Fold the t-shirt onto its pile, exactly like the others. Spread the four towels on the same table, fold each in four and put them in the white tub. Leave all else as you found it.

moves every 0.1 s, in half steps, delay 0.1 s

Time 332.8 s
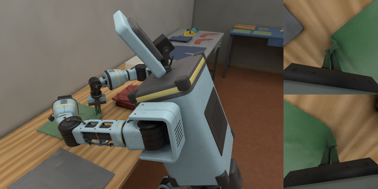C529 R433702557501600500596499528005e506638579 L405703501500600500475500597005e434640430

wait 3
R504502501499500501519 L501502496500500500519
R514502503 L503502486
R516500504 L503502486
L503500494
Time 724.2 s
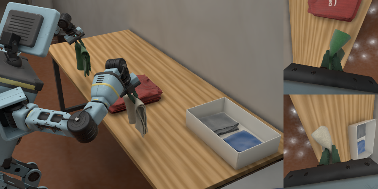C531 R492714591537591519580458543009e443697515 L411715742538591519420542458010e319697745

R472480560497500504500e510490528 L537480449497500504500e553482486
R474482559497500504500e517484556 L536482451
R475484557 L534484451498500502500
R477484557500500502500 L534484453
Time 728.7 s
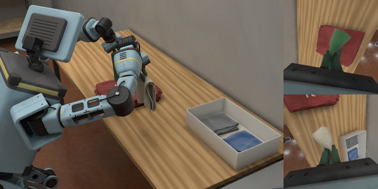C531 R506704620535592517582461542009e480686541 L474705683536592517418540458010e393686710

B526464497
B526463497
B527462496
B528462496
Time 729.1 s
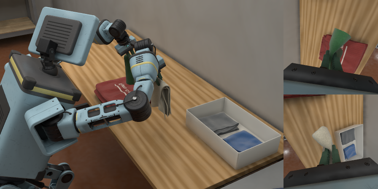C531 R524704610535592517582461541009e498686531 L492705673536592517418540459010e412686700

B528462497
B528461497
R498500500 B528461496
B528461496
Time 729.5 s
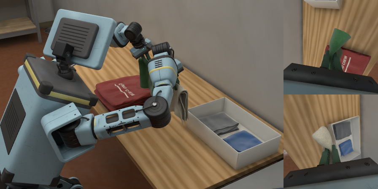C531 R543704599536592517583461540009e516686520 L512706662536592517418540460010e432686690

B528462497
B527463497
B526464497
B525464497
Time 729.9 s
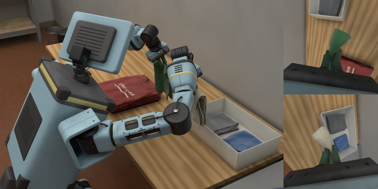C531 R562704588536592516583461539009e534686509 L532706651536592516417540461010e452686680

B525466497
B524468497
B522469497
B521471497
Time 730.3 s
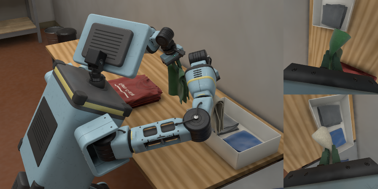C531 R579704577536592516584461538009e550686499 L550705641536592516417540461010e470686671

B519473497
B518475498
B516478498
B515480498
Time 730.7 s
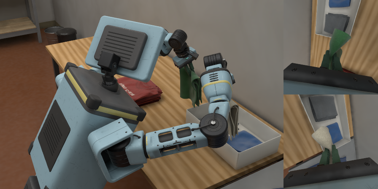C531 R592704569536592516584461538009e563686490 L564705633536592516416540462010e484686663

B513482498
B511485499
B508488499
B506491499
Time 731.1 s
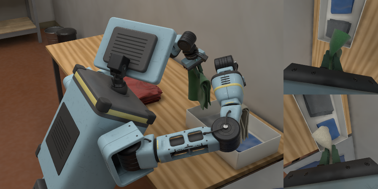C531 R601704563536592516584461537009e572686485 L573706627536592516416539462010e494686658

B505494499
B503496500
hold
hold
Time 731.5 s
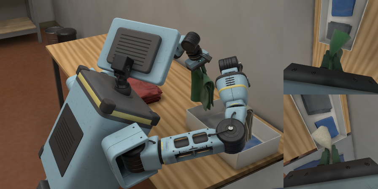C531 R605704561536592516584461537009e575686483 L576706625536592516416540463010e497686656

R498498500500502500500 L498498500
hold
hold
hold
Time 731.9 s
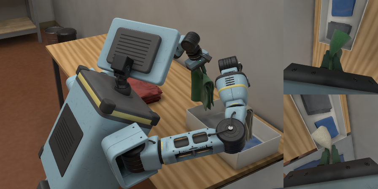C531 R604704561536592515584461537009e575686483 L576705625536592515416540462010e497686656

hold
hold
hold
hold
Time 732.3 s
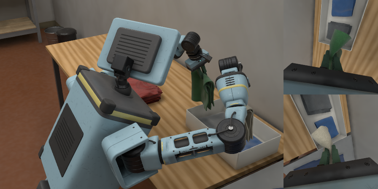C531 R604704561536592515584461537009e575686483 L576705625536592515416540462010e497686656

hold
hold
hold
hold
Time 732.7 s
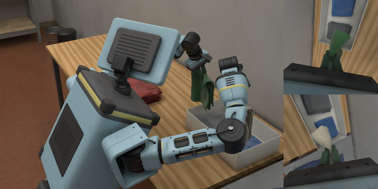C531 R604704561536592515584461537009e575686483 L576705625536592516416540462010e497686656

hold
hold
hold
hold
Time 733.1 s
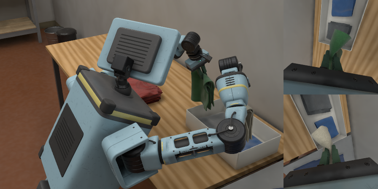C531 R604704561536592515584461537009e575686483 L576705625536592516416540462010e497686656

hold
hold
hold
hold
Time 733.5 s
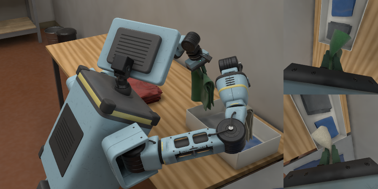C531 R604704561536592515584461537009e575686483 L576705625536592515416540462010e497686656

hold
hold
hold
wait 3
R507502507500500500500 L509502493
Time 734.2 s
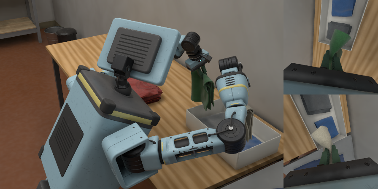C531 R604704561536592515584461537009e575686483 L576705625536592516416540462010e497686656

R514504516500498500500 L520504487500498500500
R519506523500498500500 L531506483502496498500
R524508526502496498500 L535506481503496496500
R526510529503496496500 L540508480
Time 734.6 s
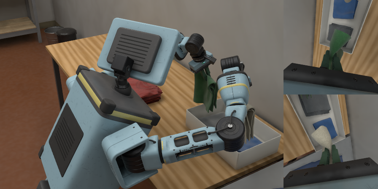C531 R608705565537592516583460538009e575686486 L581706622537591517417541461010e501686653

R527512531503496496500 L541512482502496498500
R529512531502496498500 L540514488503496496500
R530514527502496498500 L538514492501496496500
R530516527503496496500 L535514498501496496500
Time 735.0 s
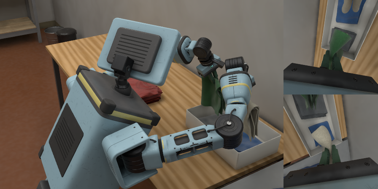C531 R614708571538591519581458540009e575688492 L590709619538591519419543459010e506686646

R530518525503496494500 L534514503503496496500
R533518524503498494500 L535518510505498495500
R533520522503498492500 L534522514503500492500
R533524522503498492500 L534524516503500492500
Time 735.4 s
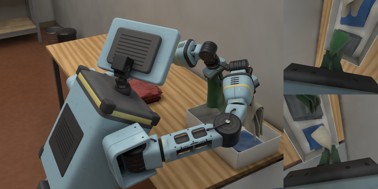C531 R621712577540589522579454541009e575690497 L598713620540589522421546459010e510688641

R531526519503500492500 L536524518503500492500
R532526517503500492500 L536526518506500491500
R532526517505500493500e499510506 L535528520506500491500
R533528520505500493500 L533526520503500492500e510508491
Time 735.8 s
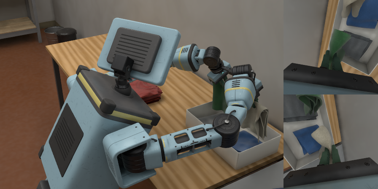C531 R629718581545586524576449541009e574693500 L606719624545586524424551460010e512691640

R534528518503500492500 L533526520503500494500
R534530518503500494500 L533526520503500494500
R532532517503500494500 L531532519503500494500
R526530514503500494500 L524532516503500494500
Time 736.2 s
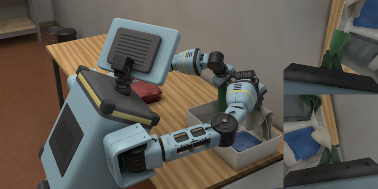C531 R636724585548584526574446539009e574696504 L613725628548584526426555461010e514694637

R513530508503500494500 L513532508
R494530497 L494532499501500496500
R480530487 L479530491
R468524483 L468524487
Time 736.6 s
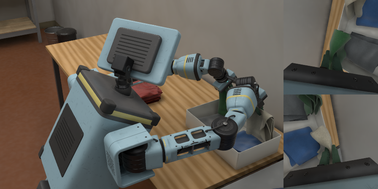C531 R637731586550582527573443539009e574700505 L614733629551582527428557461010e514698637

R465518480500500498500 L462518482
R463516480 L460516481
R463516480 L462518482e484504526
R464520482 L464520484
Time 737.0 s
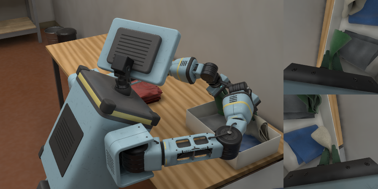C531 R629735581551582527572443538009e576703496 L606737625551582527428558461010e510702645

R466524482e503508468 L464522484
R468522483 L466524484
R468524483 L466526484
R468526483500500502500 L466526482500500502500
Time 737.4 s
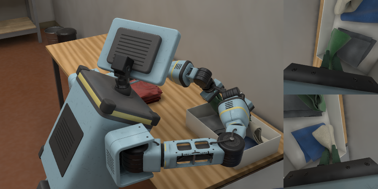C531 R622741578551582527572443538009e577706489 L598742622551582527428557461010e506703650

R468526483 L468526485499500504500
R470526483498500502500 L472526485499500504500
R476524486497500504500 L476524488499500504500
R481518491 L481520493
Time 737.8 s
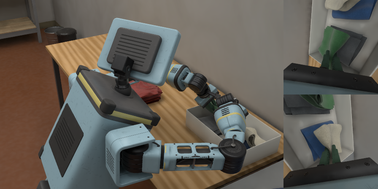C531 R615746574549583526573444539009e577709484 L592748618549583526427556461010e504707652

R487512494 L485514493498500502500
R494506497
R498502500 L498500498
L500500500
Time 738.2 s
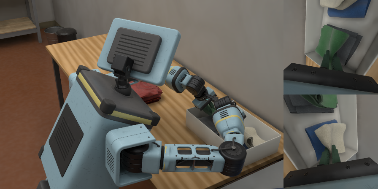C531 R613749573548584526574445539009e577710482 L589750617548584525426554460010e503708653

hold
R498500500
R494502497500500502500 L494504497
R491506494 L489508494500500502500
R485512492497498504500 L485512493497500506500
R484518489495498505500 L483516491497500508500
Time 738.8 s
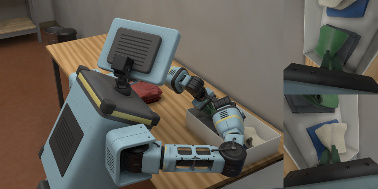C531 R612750572547584525575446539009e577711482 L588751617548584525426554461010e503709653

R485520492495500505500 L485520493497500506500
R487522494497500508500 L487524494497500508500
R490524496494500511500 L490526496494500511500
R494524497492500513500 L495524495494500513500
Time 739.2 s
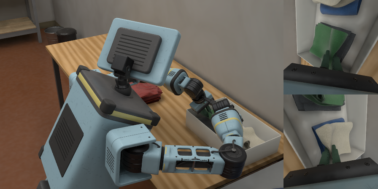C531 R608754570543587523577451541009e577712481 L584755615543587523423549459010e503711654

R494520497494500511500 L496520497494500509500
R496514497497500508500 L496514499495500507500
R498506498497500506500 L498506500
hold
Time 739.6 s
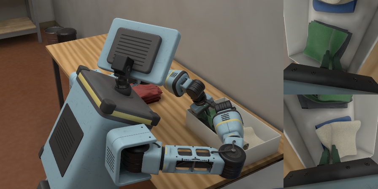C531 R607758570537591520580458543009e577714483 L583760615536591519420541457010e503713653

R500500500
hold
R500500500500500500531 L500500500500500500530
R498496500500500502500e500492498 L498496498500498502500
R494494497497500504500e500488498 L494492497499498504500
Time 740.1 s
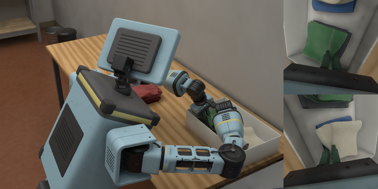C531 R607758570536591519580459543016e577714483 L583760615536591519419541457018e503713653

R493490495497500506500 L493488495497500506500
R489488494497500508500 L489486494495500507500
R487486494495500507500 L487486492495500507500
R485486492494500509500 L485486492496500510500
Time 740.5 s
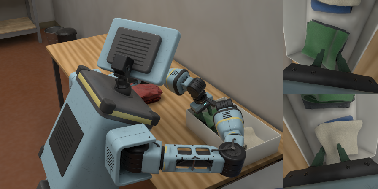C531 R606757569532593518582463544040e577712483 L582758614532593517418537456040e504711652

R485484492496500510500 L485486492496500510500
R487482492497500508500 L487484494495500507500
R489482494495500505500 L489482494497500506500e500484502
R488482496495500505500 L488482496497500506500
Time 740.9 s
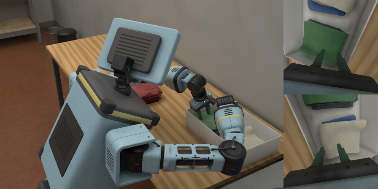C531 R602753567526595515584470545040e577710483 L579754612526595514416530455040e504710652

R492484497497500506500 L491482494497500506500
R494484497497500506500 L495484495497500506500
R496486497 L496488497
R496490497500500502500 L496492499500500502500
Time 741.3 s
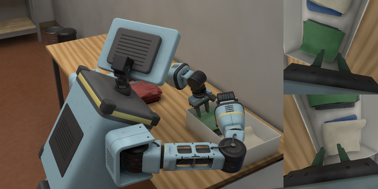C531 R601749566522597512585475546040e577708484 L577750611522597512415525454040e504707652

L498494500500500502500
R500498500
hold
hold
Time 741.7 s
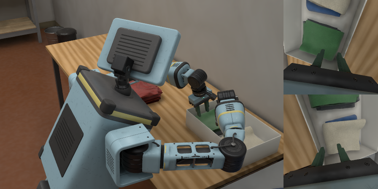C531 R600748566522597512585476546040e577707484 L576749611521597512414524454040e504706652

R499486496500500500540 L493488505500500500540
R498472488500500500540 L486472510500500498540
R499460480500502498540 L479458515500500498540
R498454475500502498540 L475454518500500498537
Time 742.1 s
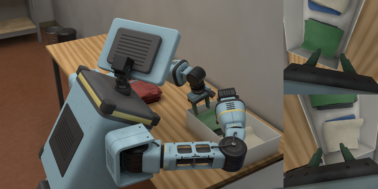C531 R600744564522597512585475546064e577706483 L574745612522597512415525454070e503705653

R499450469500500498528e498470473 L468454523500500498500
R498456463500500498500 L463456526501500496500
R499458457503500496500 L459456530501500496500
R502462452503500496500 L456462533503500496500
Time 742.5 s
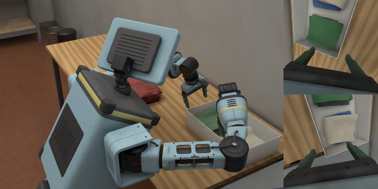C531 R599733557524596512585473545100e577700477 L567735618524596512415527455100e497701659

R502464448503500496500 L456464535503500494500
R503468446503500494500 L451468537503500494500
R503474446503500494500 L452474535503500496500e450488532
R502480450503500496500e488494451 L456480533503500496500e453490527
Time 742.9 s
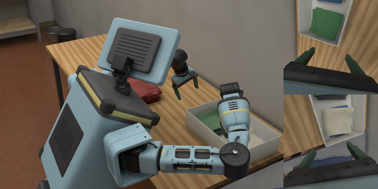C531 R600726545528595515584468544100e575698466 L556727626529595514417532455100e487698667

R501486460500500498500 L465486527e462494520
R503488470500500498500 L476492520502500498500
R501500484 L488500510
R501500494
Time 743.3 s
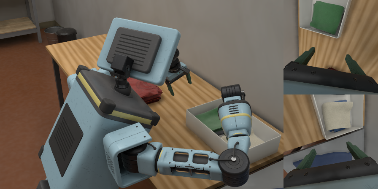C531 R600723537530594516583466544100e572698457 L550724631531594516417535456100e479697672

L500500500
hold
hold
B494500500
B483500500
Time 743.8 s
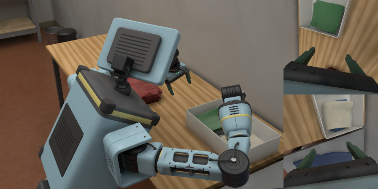C531 R600723536530594516583467544100e572698456 L550724631530594516417534456100e478697672

B471500500
B461500500
B452500500
B445500500
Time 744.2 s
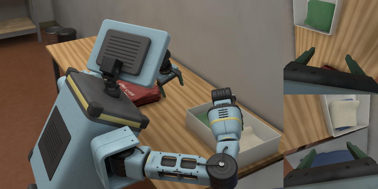C531 R587723531530594516583467544100e562698451 L537724625530594516417534456100e468697667

B439500500
B437500500
B436500500
B438500501
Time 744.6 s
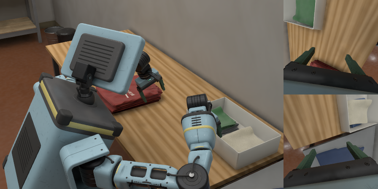C531 R562723519530594516583466544100e538698440 L512724614530594516417534456100e444697656

B441500501
B448500500
B456500500
R504502503500500500500 B465500500
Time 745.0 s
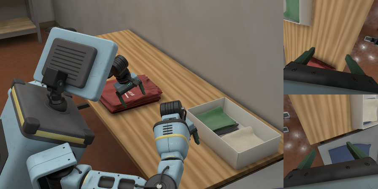C531 R539723509530594516583466544100e514698430 L488724603531594516417535456100e420697645

B476500500
B487500500
hold
hold
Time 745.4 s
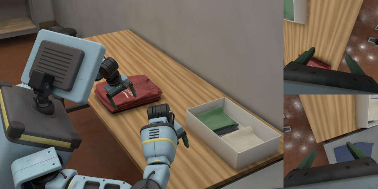C531 R531723505530594516583466544100e504698425 L480724600531594516417535456100e409697640

R504502501
hold
hold
hold
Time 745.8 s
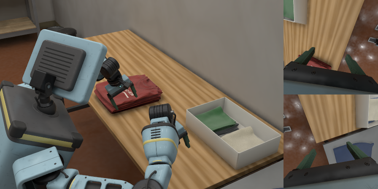C531 R532723505530594516583466544100e504698425 L481724600530594516417534456100e410697640

hold
hold
hold
hold
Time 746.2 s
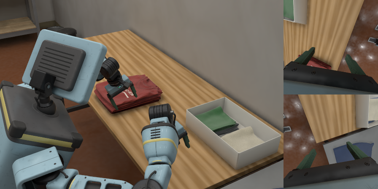C531 R532723505530594516583466544100e504698425 L481724600530594516417534456100e409697640

hold
hold
hold
hold
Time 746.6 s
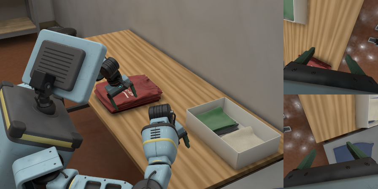C531 R531723505530594516583466544100e504698425 L481724600530594516417534456100e409697640

done
